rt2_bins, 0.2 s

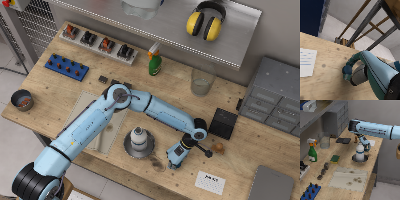R 568 -449 20, 0 0 -100, -90 45 0, 27, tips 17 25 124, 25 66 125, 10 66 125, -10 41 57, -21 40 52. Camera 69 -527 1621, 42 18 -89, 40 -91 0

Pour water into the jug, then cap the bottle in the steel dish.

0 129 129 150 128 128 128 224 128 128 128 128 128 128 128 128 128 128 128 128 128 129 127
